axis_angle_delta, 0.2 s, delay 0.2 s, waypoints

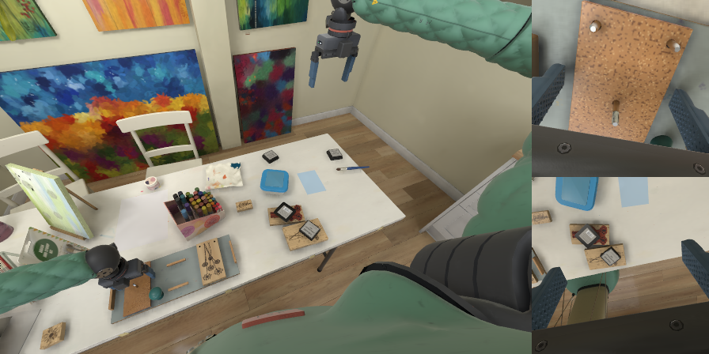R 672 -442 549, 0 0 -100, 0 -100 0, 110. L 478 339 34, 0 0 -100, 1 -100 0, 100. Base. Camera 134 -28 832, 61 -23 -76, -35 -94 0

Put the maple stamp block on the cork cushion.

right position: 0.0 0.0 0.0; rotation: -0.40 -0.91 -0.09 0.1
left position: 0.0 0.0 2.1; rotation: -0.10 0.31 -0.95 0.5; gripper: 10.8
base: 0.0 0.0 0.0
